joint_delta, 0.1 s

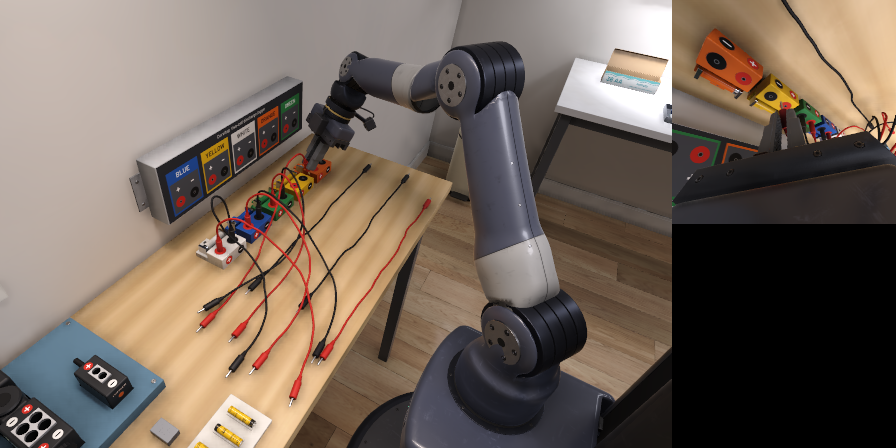R joints 32 45 59 28 75 -103, 591 -214 84, 28 36 -89, -88 46 -9, 10. Torso joints 361. Base. Camera 146 486 625, 35 -67 -66, -86 -51 7

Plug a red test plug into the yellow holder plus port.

R517517497583521496490 B500500500
